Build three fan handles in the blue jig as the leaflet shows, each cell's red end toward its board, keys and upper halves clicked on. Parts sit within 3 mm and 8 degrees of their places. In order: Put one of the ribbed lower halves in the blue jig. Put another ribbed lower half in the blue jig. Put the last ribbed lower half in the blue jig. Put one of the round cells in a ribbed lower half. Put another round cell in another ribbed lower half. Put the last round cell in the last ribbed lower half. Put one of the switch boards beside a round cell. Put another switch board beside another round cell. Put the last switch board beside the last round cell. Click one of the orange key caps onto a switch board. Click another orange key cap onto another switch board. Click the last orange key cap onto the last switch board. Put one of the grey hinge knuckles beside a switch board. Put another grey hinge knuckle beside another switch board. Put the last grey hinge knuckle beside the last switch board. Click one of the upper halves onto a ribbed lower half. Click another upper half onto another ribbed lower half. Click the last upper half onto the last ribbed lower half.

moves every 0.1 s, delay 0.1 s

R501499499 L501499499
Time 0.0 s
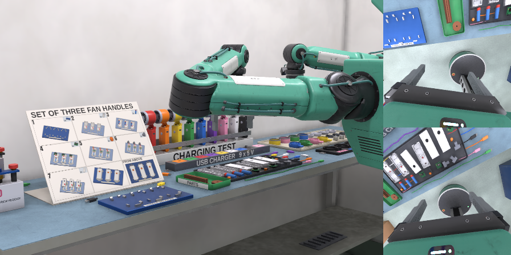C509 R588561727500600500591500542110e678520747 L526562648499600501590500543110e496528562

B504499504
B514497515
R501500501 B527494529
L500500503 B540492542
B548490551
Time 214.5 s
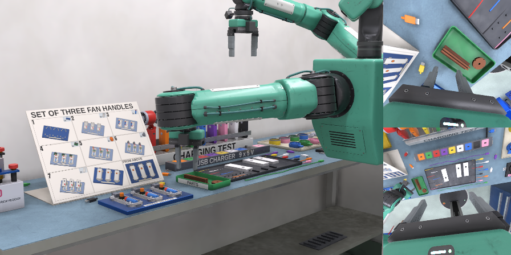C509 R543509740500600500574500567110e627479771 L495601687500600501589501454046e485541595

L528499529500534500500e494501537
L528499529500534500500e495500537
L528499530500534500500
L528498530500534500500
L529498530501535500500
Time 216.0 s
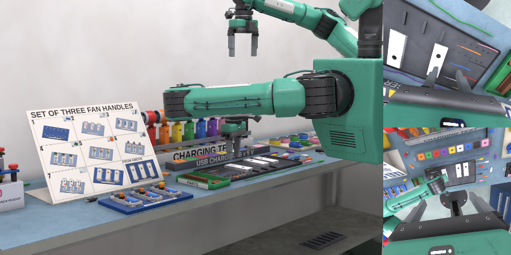C509 R543509740500600500574500567110e627479771 L535602733500600500440500420046e489544654

L510510510501507500500
L506507505
L503504502
L502502500
hold
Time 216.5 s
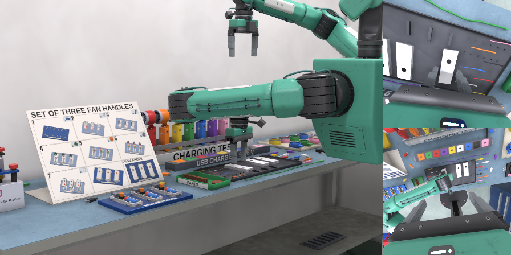C509 R543509740500600500574500567110e627479771 L539607737500600501433501426046e491546658

hold
L500499500
hold
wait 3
L501500499
hold
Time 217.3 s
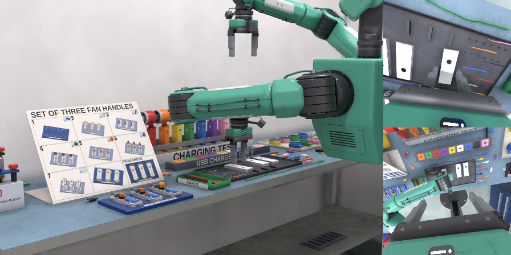C509 R543509740500600500574500567110e627479771 L539607737500600501433501426046e491546658

hold
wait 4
L500502499
L500505499
L500508499
L501508500
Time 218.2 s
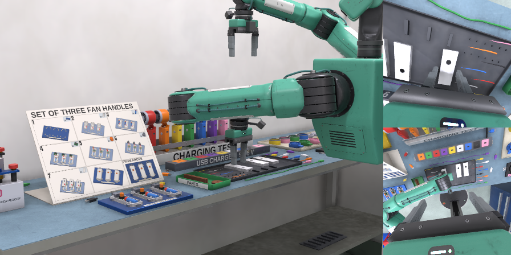C509 R543509740500600500574500567110e627479771 L539609737500600501433501426046e491547657

L501507500
L501505499
L501503499
L501502500
hold
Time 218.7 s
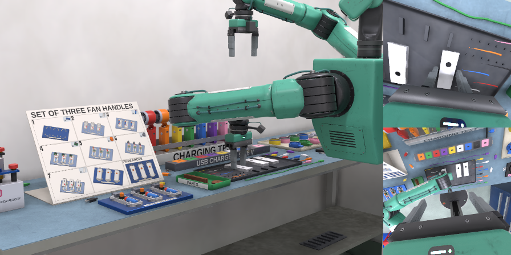C509 R543509740500600500574500567110e627479771 L539612737500600501433501426046e491549657

hold
hold
L501499499500500501460
L501499499500500501460
L501499500500500500460
L501499500500500500490
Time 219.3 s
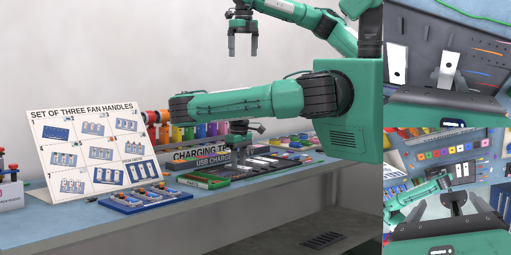C509 R543509740500600500574500567110e627479771 L539613737499600501433500426037e491549657

L501499499500500500490
L501499499500501500490
hold
hold
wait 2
L501495500
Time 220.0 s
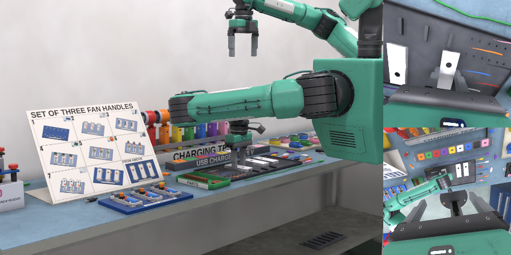C509 R543509740500600500574500567110e627479771 L539613737499600501432500426037e491549657

L501491500
L501484499
L500480498500499500500e498488499
L496478494500495500500
L491479489500491500500
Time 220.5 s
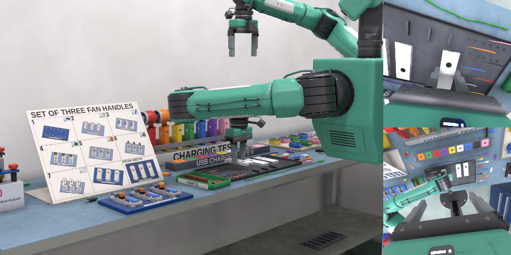C509 R543509740500600500574500567110e627478771 L538604736499600501435500424037e490544656

L485484480500484500500
L478489471500477500500
L471495463500471500500
L467498459499468500500
L466499458499466500500e489497449
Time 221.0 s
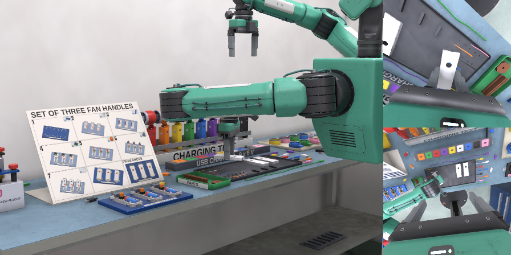C509 R543509740500600500574500567110e627478771 L525600720499600501473501404037e484543637

L467499458499466500500
L467499458500466500500
L466499458500466500500
L466500458499466500500
L466500458499466500500
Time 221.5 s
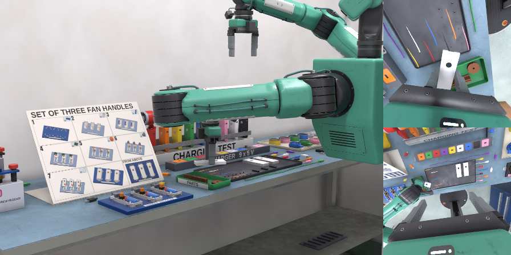C509 R543509740500600500574500567110e627479771 L507600697499600501536501407037e483542607

L467499458500466500500
L467498458500466500500e509492451
L466499458499466500500
L466499458499466500500
L466499458500465500500
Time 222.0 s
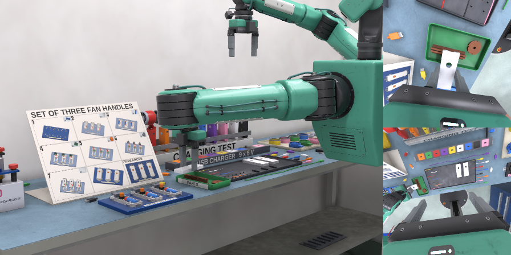C509 R543509740500600500574500567110e627479771 L489600674500600500584500446037e489539581

L466499458500465501500
L466499458500466501500e517493465
L467499458499466500500
L467499458500466500500
L466499458500466500500
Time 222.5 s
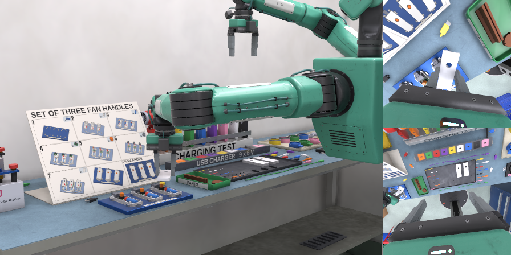C509 R543509740500600500574500567110e627479771 L471600651500600501600500507037e498536562

L466498458500467501500
L467499458499468501500
L469499461499472500500
L471500465500476500500
L476503471500482501500
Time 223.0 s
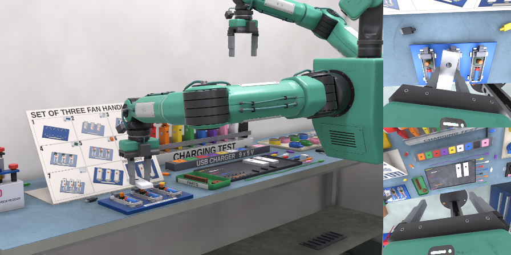C509 R543509740500600500574500567110e627479771 L453600629500600500581500559037e505534553

L483506477500488501500
L489506485500493501500
L494505491
L498503496500499500500
hold
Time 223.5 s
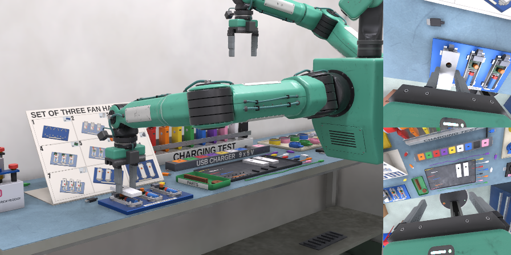C509 R543509740500600500574500567110e627479771 L447604622499600500573500568037e507534551

hold
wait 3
L502498501
hold
hold
L501499500
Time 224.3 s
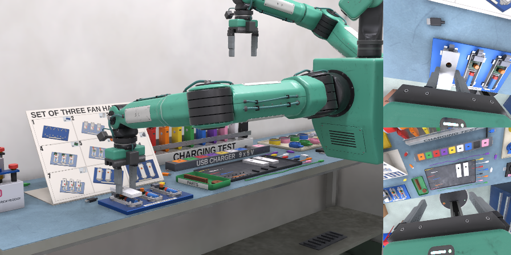C509 R543509740500600500574500567110e627479771 L447604622499600500573500568037e507534551

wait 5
L501501500
L501503501
L501504501
L501503500
hold
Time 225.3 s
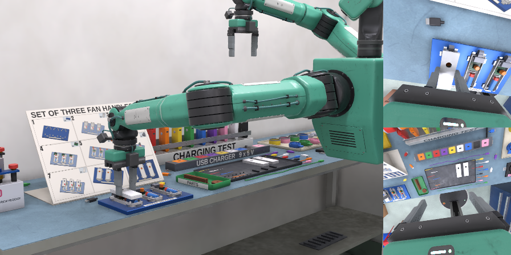C509 R543509740500600500574500567110e627479771 L447606622499600500573500568037e506534552

L502500500
L502500499
L502501499
hold
L502500500
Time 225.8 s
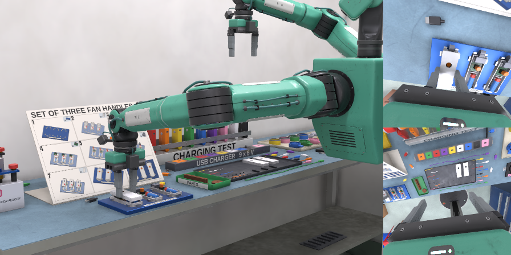C509 R543509740500600500574500567110e627479771 L447607622499600500573500568037e507534551

L501500500
L500500499
L501499499
L502499500
L502500501
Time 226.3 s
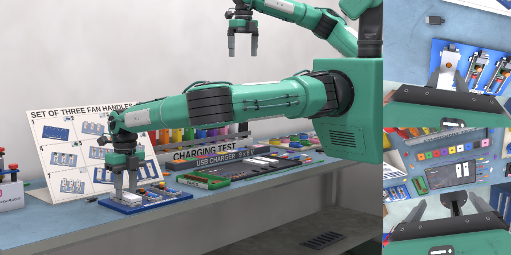C509 R543509740500600500574500567110e627479771 L447607622499600500573500568037e507534551

L502501501
hold
hold
L501502499
L501505499
L501507500
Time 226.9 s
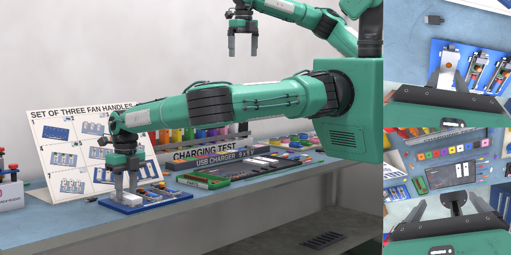C509 R543509740500600500574500567110e627479771 L448608622499600501573500568037e506534552

L501509500
L501511499
L501512499
L501513499499500499500
hold
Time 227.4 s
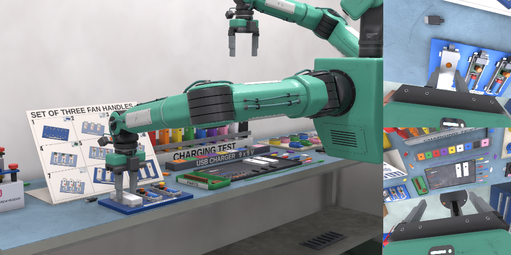C509 R543509740500600500574500567110e626479771 L447608622499600500573501568037e506534552

L501510499
L501506499
L501503499
L501500499
hold
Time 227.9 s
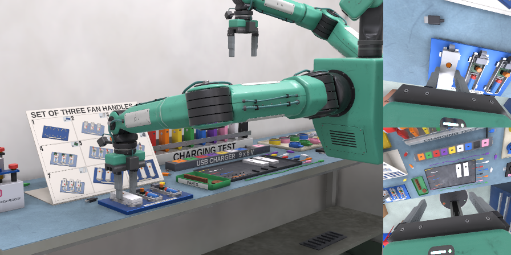C509 R543509740500600500574500567110e626479771 L447608622500600500573500568037e506534552

L502500499
hold
hold
L501504500
L501508500
L501511500
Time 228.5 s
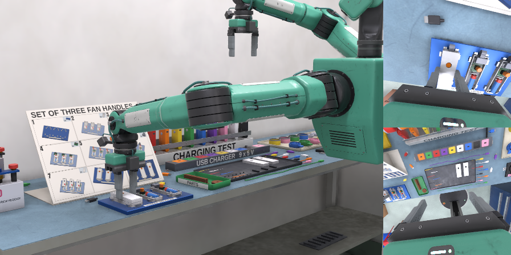C509 R543509740500600500574500567110e627478771 L447608622499600500573501568037e506534552

L501515499
L501518499
L501520499
L501520499
hold
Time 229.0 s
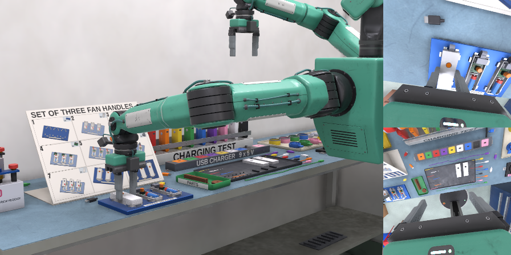C509 R544509740500600500574500567110e626479771 L447608622498600500573501568037e506534552

L502521499
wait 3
L502514499
L502509499
L502503499
L502498499
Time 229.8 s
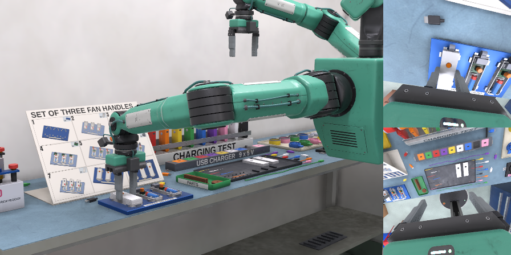C509 R543509740500600500574500567110e626479771 L447608622499600500573501568037e506534552

hold
L502498500
hold
hold
L501498500500500500510
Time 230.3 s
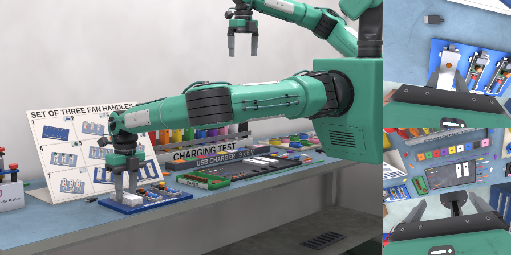C509 R543509740500600500574500567110e627479771 L447608622499600500573501568037e506534552

L501498500500500500509
hold
hold
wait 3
L501496500
L501493500
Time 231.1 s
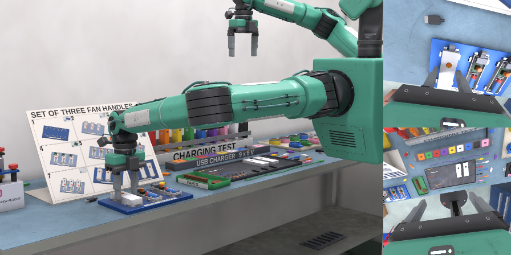C509 R543509740500600500574500567110e627479771 L447607622500600500573501568046e506534552

L502488500
L503485501
L506485505
L510488511
L518493520
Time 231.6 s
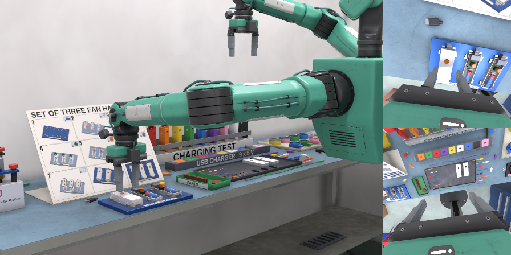C509 R543509740500600500574500567110e627479771 L449601624500600500573501568046e506534552

L526496529
L532498537
L536499542
L537499543
Re498501499 L538499544e483503525
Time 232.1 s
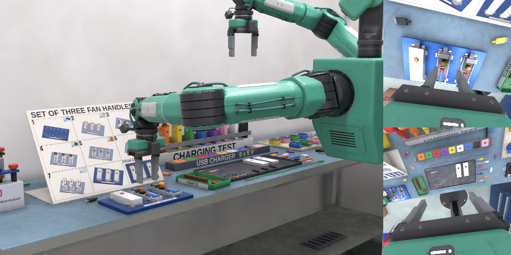C509 R543509740500600500574500567110e627479771 L465600644499600499573501568046e501536559

L538499544
L537498544
L538499543
L538499543
L538499543
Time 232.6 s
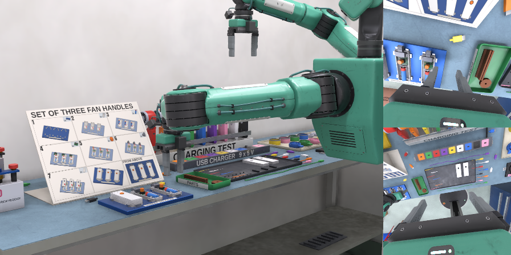C509 R543509740500600500574500567110e627478771 L484600668499600500573501568046e491539576

L537499544e483503545
L537499544e485503548
L537498543e488506551
L538499543501501500500e491507553
L538499543e493505553
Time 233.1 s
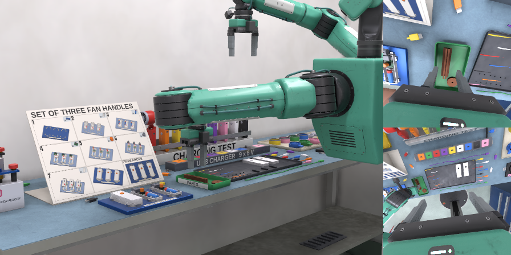C509 R543509740500600500574500567110e627478771 L503600692499600500573501568046e483541601

L537499544
L537499544
L538499543
L537499543
L537499543e510504556
